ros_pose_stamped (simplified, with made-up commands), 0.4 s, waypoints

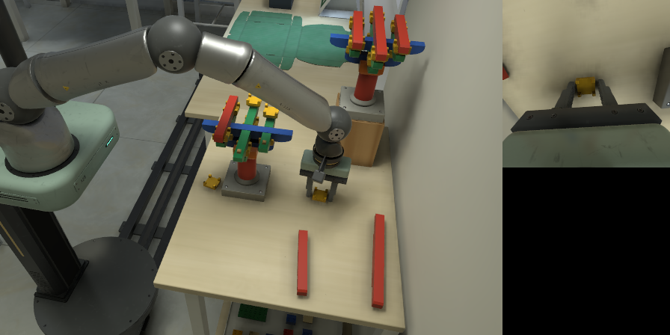R 699 107 765, 0 0 -100, -100 8 0, 44. Base. Camera 658 -592 1524, -14 70 -70, 98 20 1
pose: {position: {x: 0.6992, y: 0.1072, z: 0.7655}, orientation: {x: -0.679, y: 0.734, z: -0.001, w: 0.002}}
gripper: {position: 0.0443}
base: {forward: 0.0000, left: 0.0000, turn_left: 0.000}

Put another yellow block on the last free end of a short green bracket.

pose: {position: {x: 0.6997, y: 0.1073, z: 0.7650}, orientation: {x: -0.679, y: 0.734, z: -0.001, w: 0.002}}
gripper: {position: 0.0043}
base: {forward: 0.0000, left: 0.0001, turn_left: 0.000}
